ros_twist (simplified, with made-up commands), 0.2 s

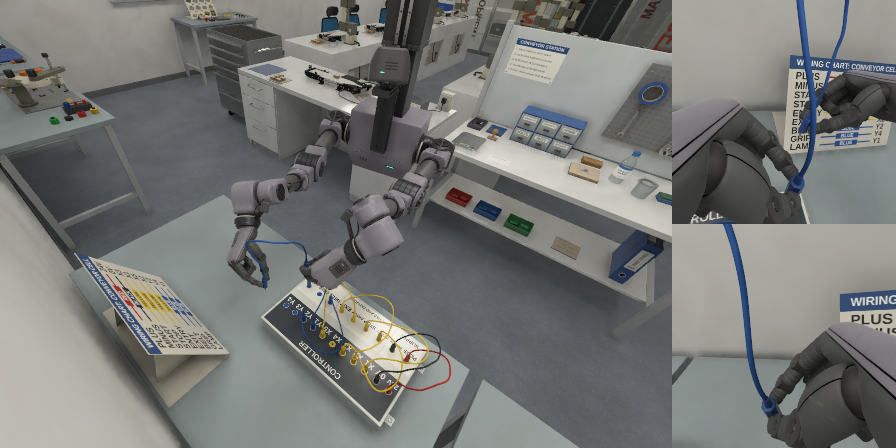R 813 -36 301, 12 71 -70, 96 -26 -10, 0, tips 13 36 124, 21 58 126, 5 44 66, -12 42 59, -27 39 53. L 735 55 327, -27 -66 -71, -96 20 18, 1, tips 13 -34 124, 21 -58 126, 5 -44 67, -12 -42 59, -28 -39 54. Base. Camera 1155 303 936, -67 -29 -68, -45 89 6

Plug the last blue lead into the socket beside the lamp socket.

right_twist: {linear: {x: 0.000, y: 0.000, z: 0.000}, angular: {x: 0.00, y: 0.00, z: 0.00}}
right_gripper: {position: 0.000}
right_thumb: {thumb_x: 0.000, thumb_y: 0.000, thumb_z: 0.000}
right_index: {index_x: 0.000, index_y: 0.000, index_z: 0.000}
right_middle: {middle_x: 0.000, middle_y: 0.000, middle_z: 0.000}
right_ring: {ring_x: 0.000, ring_y: 0.000, ring_z: 0.000}
right_little: {little_x: 0.000, little_y: 0.000, little_z: 0.000}
left_twist: {linear: {x: 0.000, y: 0.000, z: 0.000}, angular: {x: 0.00, y: 0.00, z: 0.00}}
left_gripper: {position: 0.000}
left_thumb: {thumb_x: 0.000, thumb_y: 0.000, thumb_z: 0.000}
left_index: {index_x: 0.000, index_y: 0.000, index_z: 0.000}
left_middle: {middle_x: 0.000, middle_y: 0.000, middle_z: 0.000}
left_ring: {ring_x: 0.000, ring_y: 0.000, ring_z: 0.000}
left_little: {little_x: 0.000, little_y: 0.000, little_z: 0.000}
cmd_vel: {linear: {x: 0.001, y: -0.007}, angular: {z: 0.00}}
